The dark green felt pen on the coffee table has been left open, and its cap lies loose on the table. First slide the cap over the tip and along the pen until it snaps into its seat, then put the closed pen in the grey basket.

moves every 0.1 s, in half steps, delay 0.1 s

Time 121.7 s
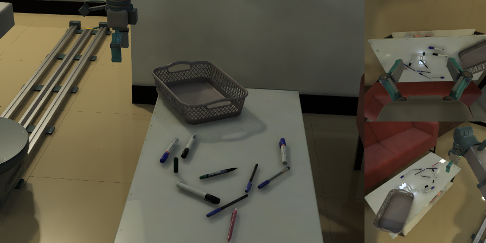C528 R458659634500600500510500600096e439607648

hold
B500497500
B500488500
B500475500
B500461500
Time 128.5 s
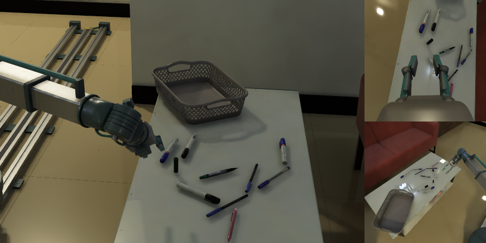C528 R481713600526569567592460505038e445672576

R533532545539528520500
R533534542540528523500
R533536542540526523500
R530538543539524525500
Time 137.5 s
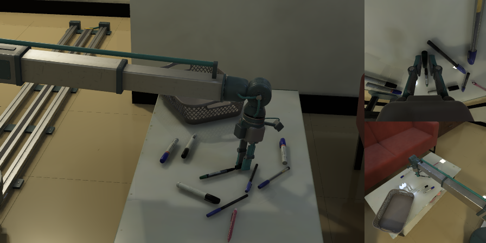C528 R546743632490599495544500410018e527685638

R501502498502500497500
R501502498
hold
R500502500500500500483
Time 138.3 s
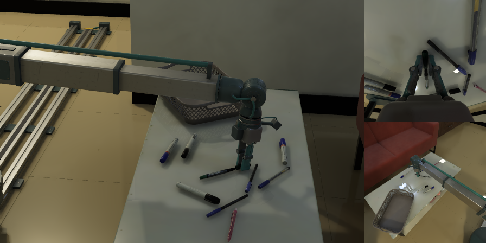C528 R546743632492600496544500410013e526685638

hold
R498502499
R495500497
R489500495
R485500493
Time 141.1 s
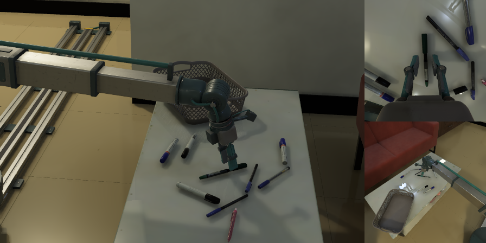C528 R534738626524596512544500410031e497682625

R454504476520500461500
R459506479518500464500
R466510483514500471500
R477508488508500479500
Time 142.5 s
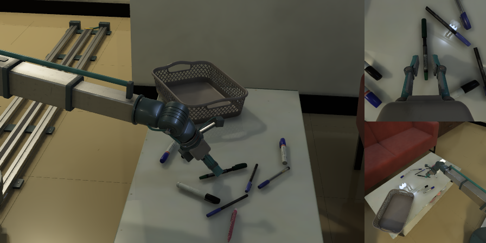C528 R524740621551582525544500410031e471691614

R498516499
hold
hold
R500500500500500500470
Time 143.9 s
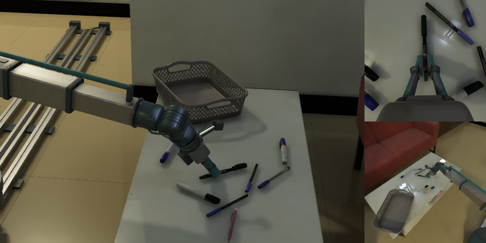C528 R524742621551582525544500410010e471693614

R520498510
R521498511
R520498510
hold
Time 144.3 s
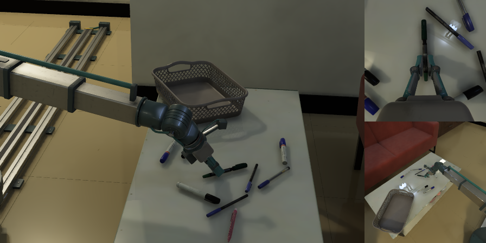C528 R527742622551582525544500410010e475693616

hold
R503500502
hold
hold
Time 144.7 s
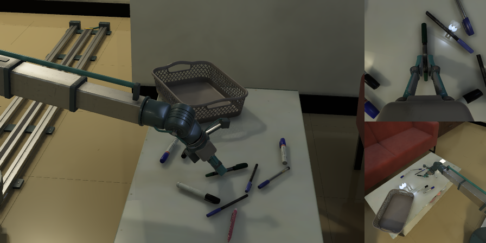C528 R528742623551582525544500410010e476693616

R502494501497500508500
R503486502492500516500
R508474503486500529500
R512466503480498539500
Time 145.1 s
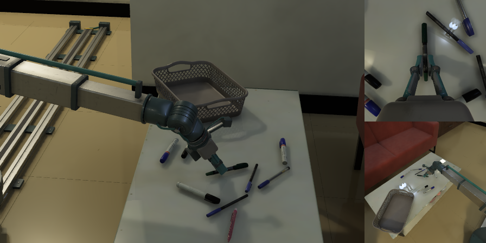C528 R529741623548585524544500410010e477691617

R517462503477496544500
R519462503476490546500
R523464501475486543500
R525464497476480542500
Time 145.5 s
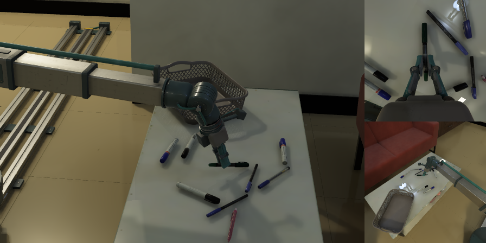C528 R531735624526595514547500412010e490681622

R530468498475476539500
R530470498477472537500
R532474499476468534500
R532476501474466533500
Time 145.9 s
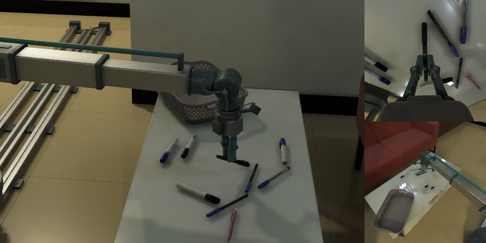C528 R536730623505600503558500418010e507674626

R532478501474464531500
R532480506473464528500
R531482508471464527500
R530484509471464524500
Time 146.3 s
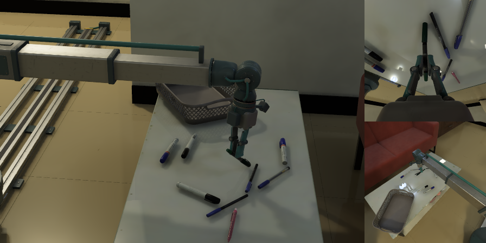C528 R541727624489599489572500431010e521671633

R529484514469462523500
R528486515470462521500
R526488519468462520500
R524490522468462517500
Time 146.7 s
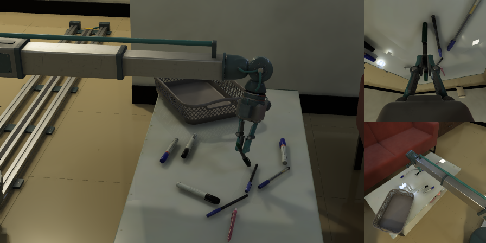C528 R545725626481594470585500447010e530671644

R520492524466464516500
R518492528464464515500
R515494528464464513500
R516496531462464511500
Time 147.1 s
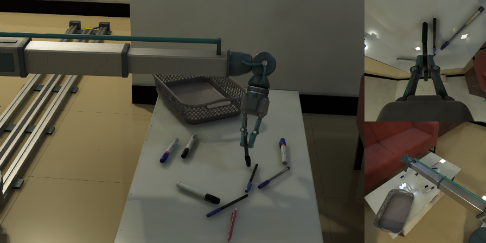C528 R548723629481585450594500465010e534674657

R512498534460466510500
R508500536459468509500
R506500535460470508500
R502504534461474506500
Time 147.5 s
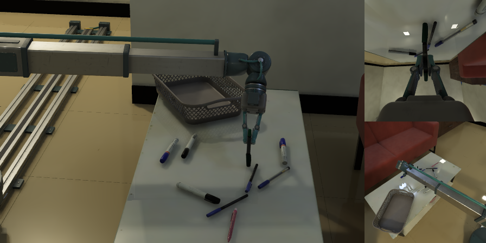C528 R550723635489569428599500484010e532683675

R502508527469482504500
R500510519477488502500
R501516510
R500520504
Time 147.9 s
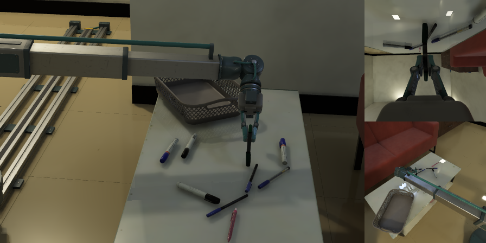C528 R550724638494558419600500493010e529688683

R501520503
hold
hold
R499500502503500499500
R498482506
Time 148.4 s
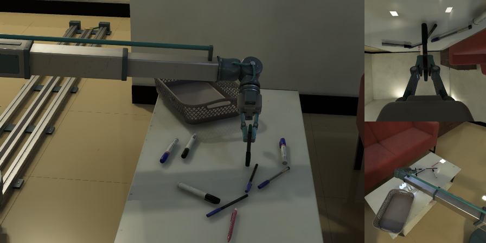C528 R550724639495555417600500493010e529691685

R493452515509498501500
R486422529517498499500
R476406549529496499500
R469408568540496497500
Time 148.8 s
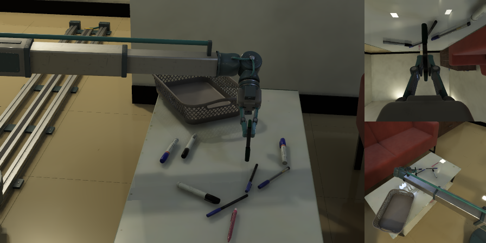C528 R550719641495558419600500494010e527684685

R462420583546494498500
R458432592550494499500
R456446600552492500500
R457456605552492500500
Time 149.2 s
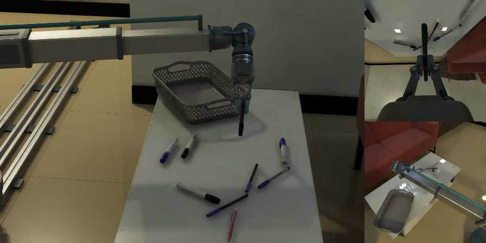C528 R544705654499577436600500497010e519660689

R457468610552492500500
R458476611552492500500
R457484613554492501500
R459490614553494503500
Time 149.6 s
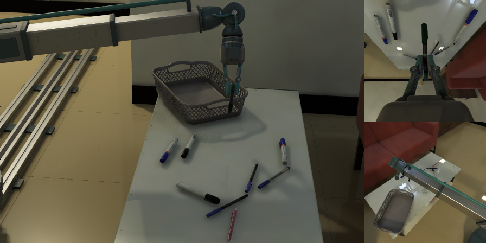C528 R537699671501592460600500502010e511649692

R460496616553494503500
R460504619552494504500
R459508621553492503500
R460512624553492505500
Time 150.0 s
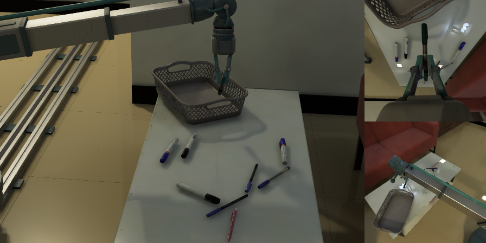C528 R531699687501599484600500505010e506646693

R460518626553492505500
R461524629553492505500
R462530632553494505500
R462534632553494505500
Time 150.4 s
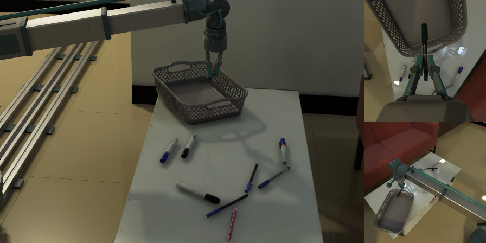C528 R525701706499599512600500509010e501648697

R463540633551494506500
R464546631551492506500
R468548622546494505500
R472550605539494506500
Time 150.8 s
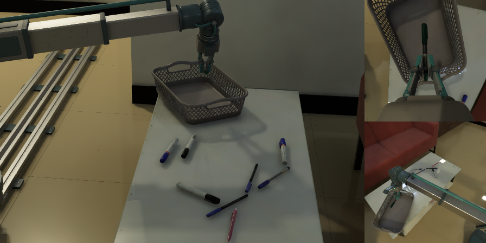C528 R519707727495592538599500513010e498656701

R480548577530496505500
R486544553521498504500
R492530528513498501500
R497516512
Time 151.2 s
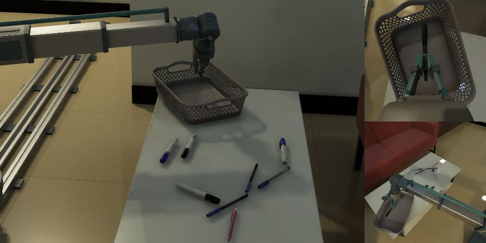C528 R516714741491584554599500516010e496667706

hold
hold
hold
hold
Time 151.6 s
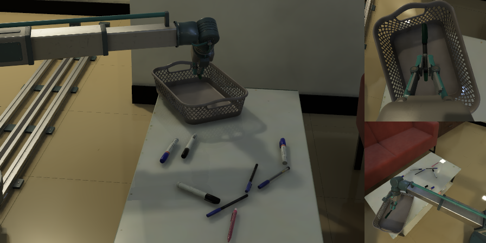C528 R515716743491582557599500516010e496670706

R500512500
R498528499
R498554499
R498574499
R500590500
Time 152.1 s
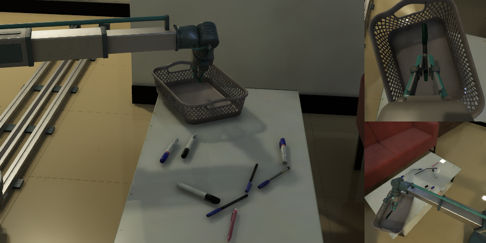C528 R515722743491582557599500516010e496676706

R500596500
R500586500
R498570499
R500552500
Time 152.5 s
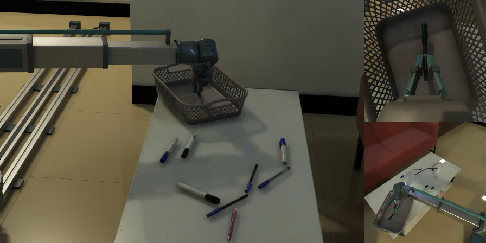C528 R515736743491582557599500516010e496688706

R500540500
R500524500
R500512500
hold
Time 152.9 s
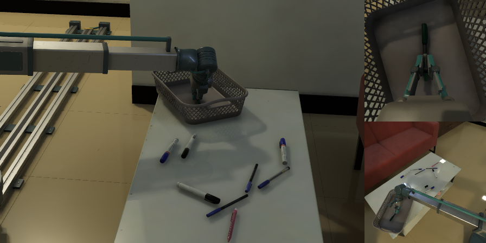C528 R515741743491582557599500516010e496692706

R500502500
hold
hold
R500500500500500500516
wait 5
